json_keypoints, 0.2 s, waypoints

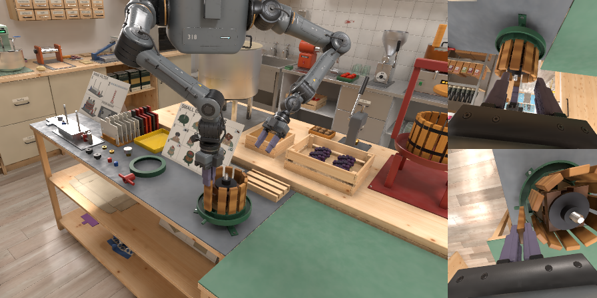R 471 -67 216, 0 0 -100, -60 80 0, 11. L 324 185 258, 35 -61 -71, 86 50 -1, 46. Base. Camera 1358 -256 817, -86 23 -46, 23 97 5
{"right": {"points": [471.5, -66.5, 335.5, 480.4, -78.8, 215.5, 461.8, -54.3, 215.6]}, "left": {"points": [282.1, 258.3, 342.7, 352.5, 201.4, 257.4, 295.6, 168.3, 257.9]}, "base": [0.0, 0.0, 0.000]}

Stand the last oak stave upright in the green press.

{"right": {"points": [471.6, -66.8, 333.1, 479.2, -76.8, 213.1, 463.7, -56.5, 213.1]}, "left": {"points": [282.4, 258.3, 342.8, 352.8, 201.2, 257.5, 295.9, 168.2, 258.0]}, "base": [0.0, -0.2, 0.000]}
